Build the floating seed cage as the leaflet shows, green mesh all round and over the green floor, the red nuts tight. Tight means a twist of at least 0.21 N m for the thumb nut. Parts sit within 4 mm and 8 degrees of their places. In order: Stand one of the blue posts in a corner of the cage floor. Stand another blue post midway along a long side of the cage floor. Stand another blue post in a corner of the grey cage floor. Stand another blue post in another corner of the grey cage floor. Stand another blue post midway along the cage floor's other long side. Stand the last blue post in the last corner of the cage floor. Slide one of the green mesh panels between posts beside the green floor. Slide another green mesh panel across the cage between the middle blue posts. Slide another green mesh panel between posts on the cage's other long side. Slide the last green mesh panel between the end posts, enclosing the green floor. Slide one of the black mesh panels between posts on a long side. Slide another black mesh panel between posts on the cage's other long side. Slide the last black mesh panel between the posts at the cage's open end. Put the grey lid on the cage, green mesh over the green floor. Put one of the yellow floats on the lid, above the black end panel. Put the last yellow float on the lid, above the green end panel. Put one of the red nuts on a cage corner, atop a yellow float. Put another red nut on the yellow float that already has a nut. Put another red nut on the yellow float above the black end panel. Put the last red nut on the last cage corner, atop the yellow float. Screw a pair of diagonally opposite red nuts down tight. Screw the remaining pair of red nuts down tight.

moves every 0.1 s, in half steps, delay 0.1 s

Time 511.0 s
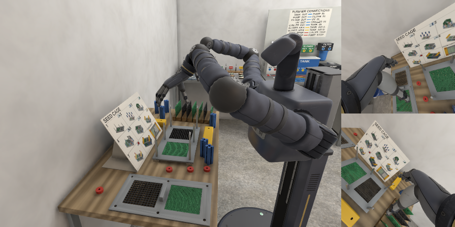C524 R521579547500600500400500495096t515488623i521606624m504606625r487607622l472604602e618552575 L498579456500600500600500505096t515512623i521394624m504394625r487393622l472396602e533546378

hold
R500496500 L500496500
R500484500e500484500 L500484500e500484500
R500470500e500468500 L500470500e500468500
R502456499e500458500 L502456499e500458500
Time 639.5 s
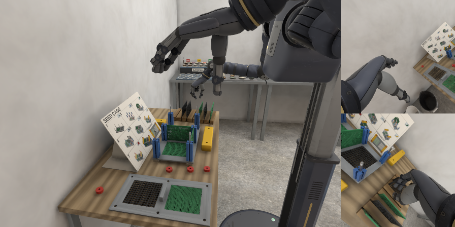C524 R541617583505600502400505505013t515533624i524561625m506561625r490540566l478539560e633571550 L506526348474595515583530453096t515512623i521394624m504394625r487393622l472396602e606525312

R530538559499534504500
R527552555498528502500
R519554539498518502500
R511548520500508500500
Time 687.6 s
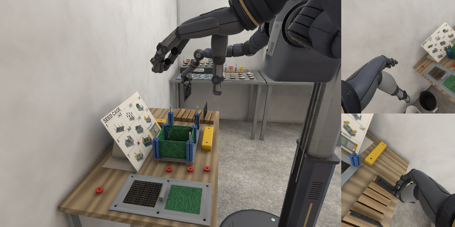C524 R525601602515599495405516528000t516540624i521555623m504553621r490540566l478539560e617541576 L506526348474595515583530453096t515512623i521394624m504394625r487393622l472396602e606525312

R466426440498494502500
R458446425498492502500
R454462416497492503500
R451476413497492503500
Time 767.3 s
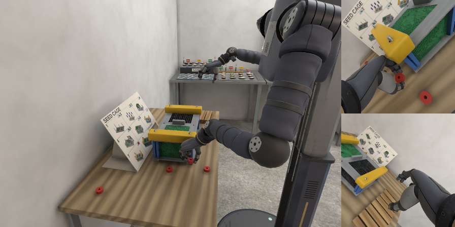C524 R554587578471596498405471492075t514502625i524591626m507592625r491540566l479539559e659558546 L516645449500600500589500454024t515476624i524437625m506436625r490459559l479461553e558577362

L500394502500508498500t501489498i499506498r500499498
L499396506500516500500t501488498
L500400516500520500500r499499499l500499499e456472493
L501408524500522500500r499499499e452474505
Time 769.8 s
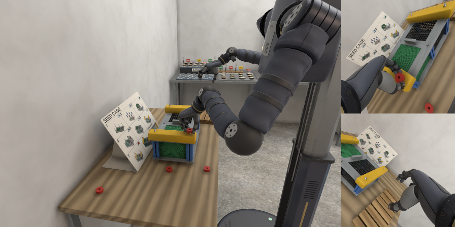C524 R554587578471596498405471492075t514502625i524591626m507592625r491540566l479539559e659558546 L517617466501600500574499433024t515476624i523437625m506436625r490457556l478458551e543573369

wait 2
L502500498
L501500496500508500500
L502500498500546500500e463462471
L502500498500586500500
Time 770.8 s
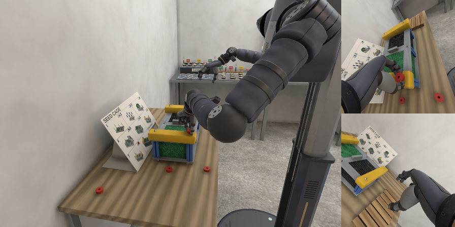C524 R554587578471596498405471492075t514502625i524591626m507592625r491540566l479539559e659558546 L517618466500600500514500401024t516475624i524437626m506436625r490457556l478458551e528557363

L498500498502582500500
L497500497502586500500
L498500498502592500500
L498498498502574500500e478490558
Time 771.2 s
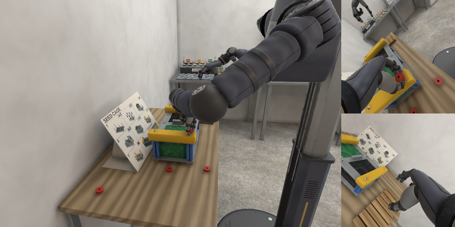C524 R554587578471596498405471492075t514502625i524591626m507592625r491540566l479539559e659558546 L517618465500600500453500412023t516474624i524436625m505436625r490457556l478459551e519549371

L498498498500538498500
Lt498490498
L498498498500502500500
hold
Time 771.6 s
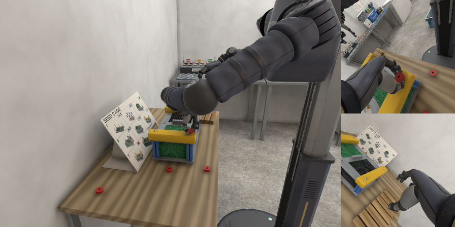C524 R554587578471596498405471492075t514502625i524591626m507592625r491540566l479539559e659558546 L517618465501600500426501433023t517474624i524436625m505436625r490457556l478459551e516548379

hold
Lt499495499i500504499m500503499
L498496500t501500500i500501500m500501500
Lt500502500i500498500m500499500
L498494498t500503500i499497500m500497500
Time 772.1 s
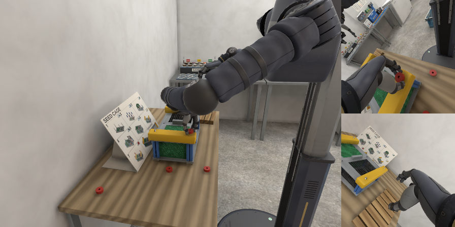C524 R554587578471596498405471492075t514502625i524591626m507592625r491540566l479539559e659558546 L517618465501600500426501433025t516475624i524436626m505435625r490457556l478459551e516547379

L501482496t500504500i500496500m500496500
L508476492t499507500i500490500m500492500r500501502l500501501
L522484481500498500500t499509500i500487500m500489500r500503503l501502505
L536498467500496500500t499506500i500491500r500502506l500501504
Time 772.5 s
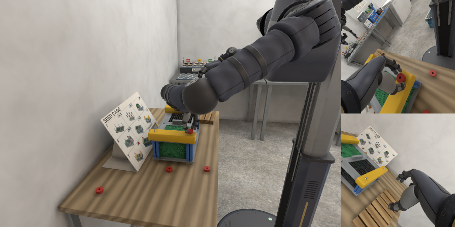C524 R554587578471596498405471492075t514502625i524591626m507592625r491540566l479539559e659558546 L518615464501600500426501433035t516480624i524430626m506429626r490457556l478459551e516546377

L547522455500496500500m501495500r500501504l500501503
L554546449500494500500l501501504
L551568454500494500500r500500502l501501504
L541580462500494500500r500500502l501500504
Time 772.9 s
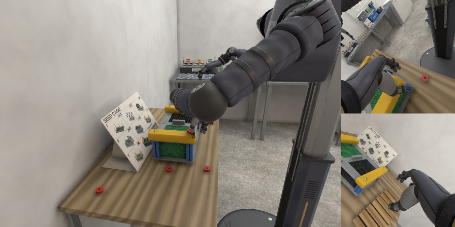C524 R554587578471596498405471492075t514502625i524591626m507592625r491540566l479539559e659558546 L527619456500600500429500430050t515486624i524421626m506421626r490460562l478461556e520548367

L529590473500494500500r500500502l500500502e526532490
L518596482500494500500r500500502
L510590492500496502500r500500502
L505580495500496502500r500500502
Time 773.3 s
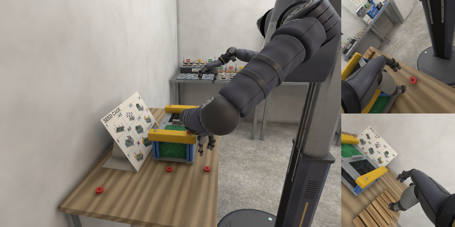C524 R554587578471596498405471492075t514502625i524591626m507592625r491540566l479539559e659558546 L534638449500600500432501427050t515486624i524421626m506420626r490460564l478461559e527556364

L502560498
L500538500
L500516502
L500504500
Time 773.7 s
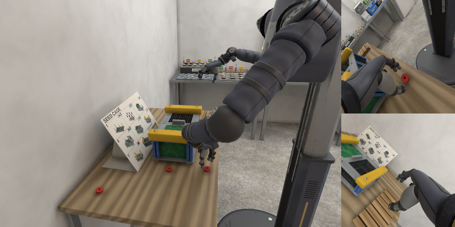C524 R554587578471596498405471492075t514502625i524591626m507592625r491540566l479539559e659558546 L535652449500600501433500426050t515486624i524421626m506420626r490460566l478461560e531562368

hold
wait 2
L502516498t500495500i500506500m500505500
L503530497498500498500
L504534499t500495500i500506500m500506500
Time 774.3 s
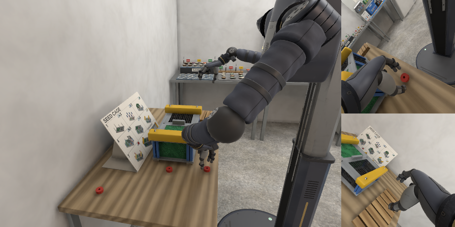C524 R554587578471596498405471492075t514502625i524591626m507592625r491540566l479539559e659558546 L535654448499600501433500426048t515485624i524422626m506422626r490460566l478461560e531563368

L502530500t500496500i500507500m500506500
L504518499t500496500i500507500m500506500
Lt500496500i500507500m500506500
L500500500t500496500i500507500m500506500
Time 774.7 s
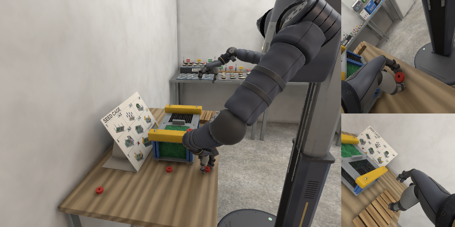C524 R554587578471596498405471492075t514502625i524591626m507592625r491540566l479539559e659558546 L536660448500600499433500426033t515479624i524431626m506430626r490460566l478461560e533566371

Lt500495500i500507500m500506500
Lt500500499i500502499m500506500
Lt500497500i499504499m500501500
Lt501492498i499505498m500502498r500500499l501500499
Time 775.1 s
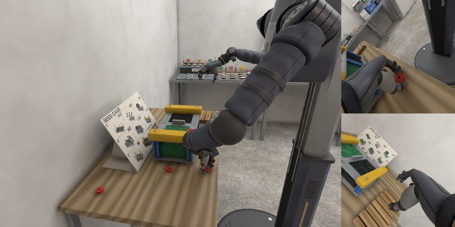C524 R554587578471596498405471492075t514502625i524591626m507592625r491540566l479539559e659558546 L536660448500600500433500426026t515478625i524437626m507436626r490460566l478461560e533566371

Lt501487498i499507499m500503498r500500497l501500497
Lt501487497i499506498m500504498
Li499507498r500500497l501500497
Lm499505498r500500497l501499497
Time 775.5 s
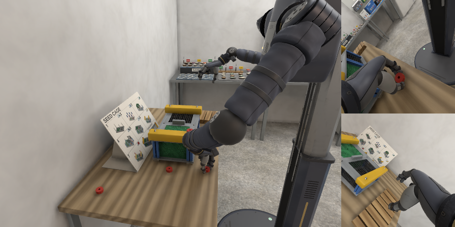C524 R554587578471596498405471492075t514502625i524591626m507592625r491540566l479539559e659558546 L536660448500600500433500426024t515476624i524438626m507436625r490460564l479461557e533566371

Lr500500497
Lr500500497l500500498
L500498500t502488498r500500497l500500498
L500484500i498507498
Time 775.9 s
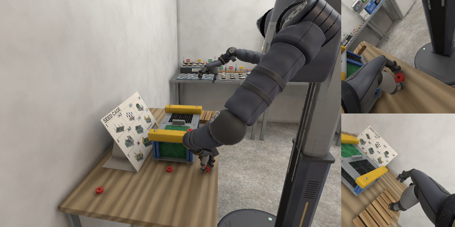C524 R554587578471596498405471492075t514502625i524591626m507592625r491540566l479539559e659558546 L536660448500600500433500426024t514476624i524438626m506436625r490460560l479460554e533566371

L500464498r500499498l500499498e482478485
L500438498
L500416500
L500400500t502487497i499508498r499499499l500499499
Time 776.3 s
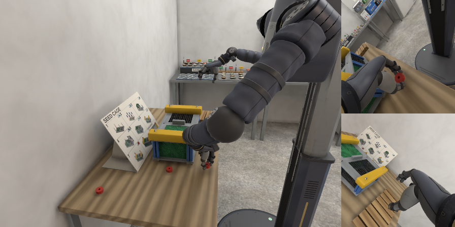C524 R554587578471596498405471492075t514502625i524591626m507592625r491540566l479539559e659558546 L535652448500600500433500426024t515476625i524438626m506436625r491459557l479460552e530562368

L500394500
L500392500e476450473
L498392502r500498499l500499500e474448477
L493394506500494498500
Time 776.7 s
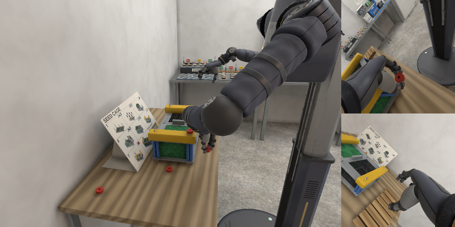C524 R554587578471596498405471492075t514502625i524591626m507592625r491540566l479539559e659558546 L535629448500600500433500426024t515476624i524438626m506436625r490459557l478459551e525551360

L481398508500488498500
L461408517500480500500
L440420526500472500500
L423440533500468498500
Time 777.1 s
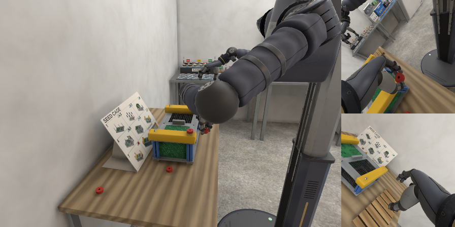C524 R554587578471596498405471492075t514502625i524591626m507592625r491540566l479539559e659558546 L531607450500600500440500420024t515476624i524438626m506436625r490457556l478458551e521542356

L413458540500468498500
L413476540500470500500e478484531
L420488534500474502500
L438496526500480502500
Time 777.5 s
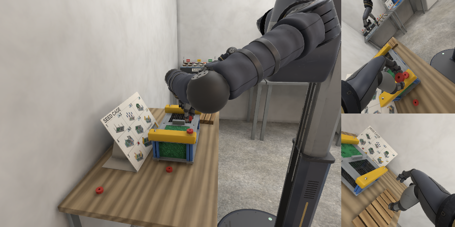C524 R554587578471596498405471492075t514502625i524591626m507592625r491540566l479539559e659558546 L513597458501600499461500408024t515476624i524438626m506436625r490457556l478458551e517538361

L453500521500484500500
L446502524500482500500
L429506532500476502500
L416516537500472502500
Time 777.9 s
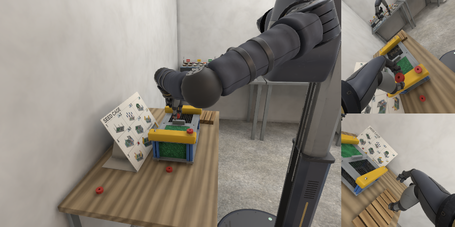C524 R554587578471596498405471492075t514502625i524591626m507592625r491540566l479539559e659558546 L500597464501600499475500403024t515476624i524438626m506436625r490457556l478458551e515538367

L410528538500470502500e487506554
L418546535500470502500
L433560529500474502500
L459562517500484502500
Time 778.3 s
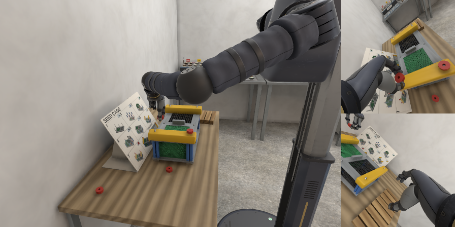C524 R554587578471596498405471492075t514502625i524591626m507592625r491540566l479539559e659558546 L481603472501600499496499400024t515476624i524438626m506436625r490457556l478458551e512540379

L481554506500492502500
L494532501
L500512500
hold
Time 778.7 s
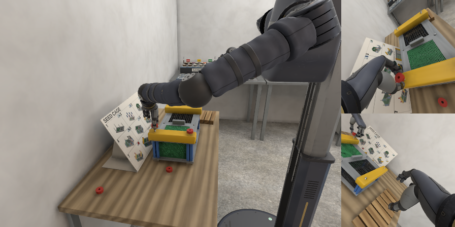C524 R554587578471596498405471492075t514502625i524591626m507592625r491540566l479539559e659558546 L476614475501600500504500400024t515476624i524438626m506436625r490457556l478458551e514545386

hold
hold
L502502500
L502506502
L500508502
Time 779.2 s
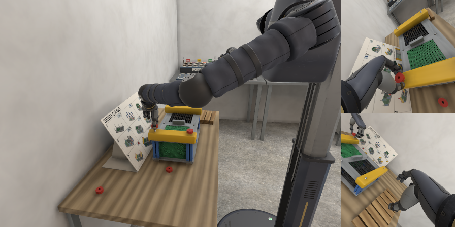C524 R554587578471596498405471492075t514502625i524591626m507592625r491540566l479539559e659558546 L476614475500600500504500400024t515476624i524438626m506436625r490457556l478458551e514545386

L500508500
L500508500
L500508500
L502508500
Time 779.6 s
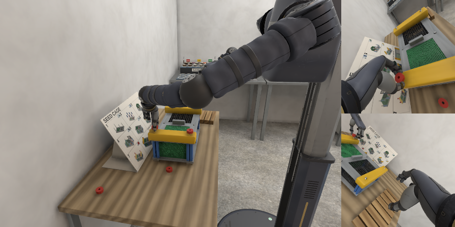C524 R554587578471596498405471492075t514502625i524591626m507592625r491540566l479539559e659558546 L476616475500600500504500400024t515476624i524438626m506436625r490457556l478458551e514546386

L502510500
L500510500
hold
hold
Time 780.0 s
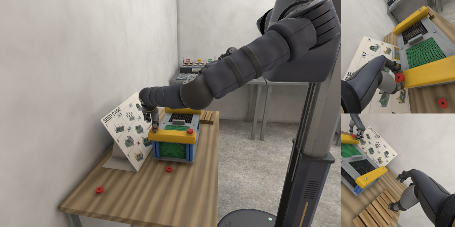C524 R554587578471596498405471492075t514502625i524591626m507592625r491540566l479539559e659558546 L476618475500600500504500400024t515476624i524438626m506436625r490457556l478458551e515547387

hold
L498500498
L495500497500506500500
L495502497498534500500
L495502497498562500500
L495502497500572500500
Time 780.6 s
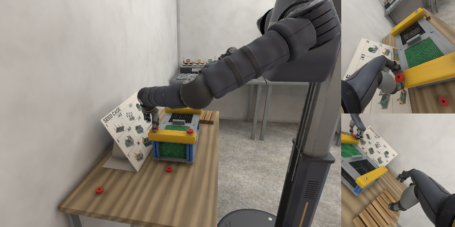C524 R554587578471596498405471492075t514502625i524591626m507592625r491540566l479539559e659558546 L476618475500600499494499400024t516475624i524437626m506436625r490457556l478458551e515547390

L496502499502568500500t499488497i498509497
L496502499500562500500
L498502498500544500500
L498502498500520500500
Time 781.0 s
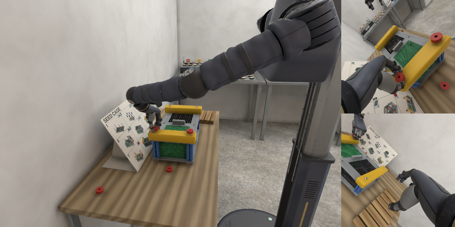C524 R554587578471596498405471492075t514502625i524591626m507592625r491540566l479539559e659558546 L476618475500600500446500416024t517475624i524437626m506436625r490457556l478458551e515545408

hold
Lt497488497m501504499
hold
L496500499t499495499i499504499m500502499
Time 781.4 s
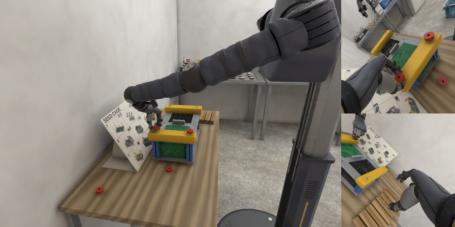C524 R554587578471596498405471492075t514502625i524591626m507592625r491540566l479539559e659558546 L476618475501600500439500421024t516475624i524437626m506436625r490457556l478458551e516543414

Lt501500500i500499500m499500500
L496498499t501502500i500498500m499499500
L498496498t501503500i500497500m499498500
L498490500t500504500i500497500m500497500
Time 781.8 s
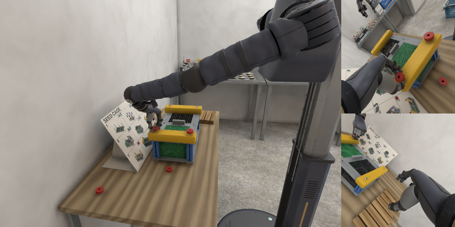C524 R554587578471596498405471492075t514502625i524591626m507592625r491540566l479539559e659558546 L475618475501600500439500421027t516477624i524435626m506434626r490457556l478458551e516543413

L498480500t500508500i500488499m500491499r500502502l500501502
L500464500t499509500i499486499m500488500r500503504
L502450498t499505500i499490499m500490500r500502506l501502505e482480463
L502450500l501501503
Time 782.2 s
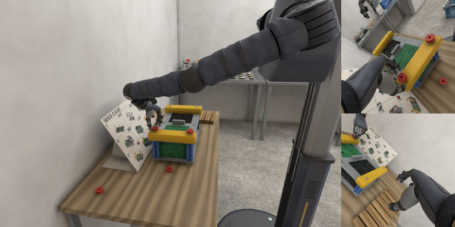C524 R554587578471596498405471492075t514502625i524591626m507592625r491540566l479539559e659558546 L475613475500600500439500421045t516484624i524424626m506426625r490459558l478459552e514542410

L500460500m501498500
L500476500r500500502l501502503
L500488500i500501500r500500502
Lr500500502
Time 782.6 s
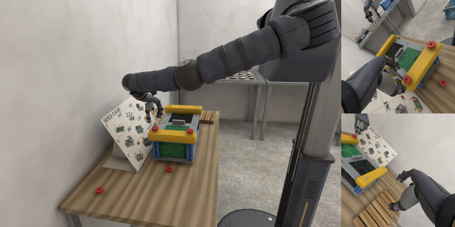C524 R554587578471596498405471492075t514502625i524591626m507592625r491540566l479539559e659558546 L475604475500600500439500421051t515486624i523420625m506420625r490460563l479461556e512538405

Lr500500502l500500501
Lr500500502l500499501
B505500500
Ll500499501 B517500500
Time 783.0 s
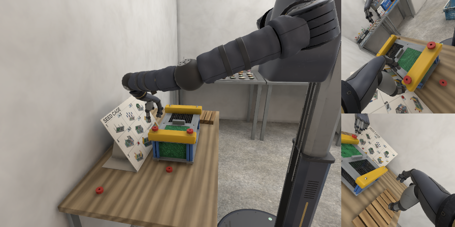C524 R554587578471596498405471492075t514502625i524591626m507592625r491540566l479539559e659558546 L475604475500600500439500421050t515486624i523421625m507420625r490460566l479461559e511538404

B533500500
B545500500
B552500500
B552500499
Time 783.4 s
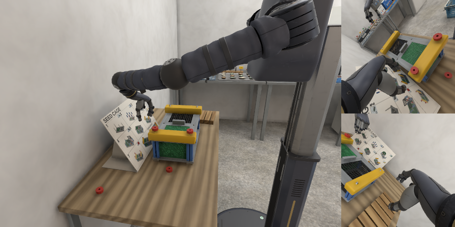C524 R539587581471596498405471492075t514502625i524591626m507592625r491540566l479539559e647558549 L461604478500600500439500421050t515486624i523421625m507420625r490460566l479461560e499538407

B546500499
B534500500
B518500500
B504500496
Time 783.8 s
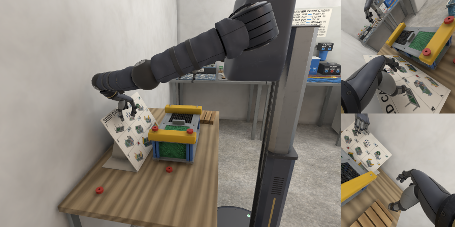C524 R520587586472596498405471492075t514502625i524591626m507592625r491540566l479539559e627558553 L442605482501600500439500421050t515486624i523421625m507420625r490460566l479461560e480538412

B499500485
B499500470
R502500501 L501500504 B500500455
B500500444
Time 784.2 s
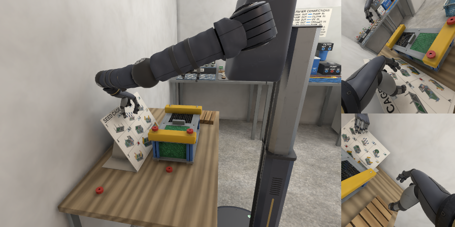C524 R530587588471596500404471498075t514502625i524591626m507592625r491540566l479539559e631558551 L445604490500600500434500425050t515486624i523421625m507420625r490460566l479461560e477538416

R499502504 B500500436
B500500431
B500500428
L504498498 B500500429
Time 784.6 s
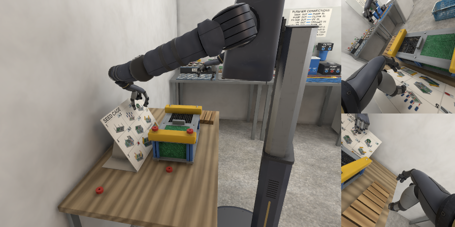C524 R558587597471596505406471517075t514502625i524591626m507592625r491540566l479539559e649558540 L455604518500600500421500439050t515486624i523421625m507420625r490460566l479461560e473538437

R502500499 L500500500500502500500 B500500433
B500500440
R497500500 L497500500500500500500 B500500450
B500500462
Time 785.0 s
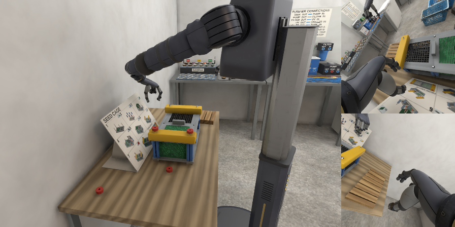C524 R588587599473596511411471535075t514502625i524591626m507592625r491540566l479539559e666558525 L471604542500600499410500457050t515486624i523421625m507420625r490460566l479461560e473538461

R497498497 B500500476
R496498498 L497500497
R494498500 L496500496
hold
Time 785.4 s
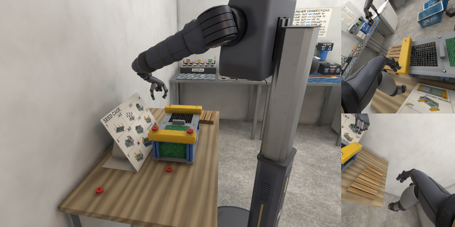C524 R597587598473596512413471540075t514502625i524591626m507592625r491540566l479539559e672558518 L477604548500600499407500462050t515486624i523421625m507420625r490460566l479461560e474538470

hold
hold
hold
L500486500
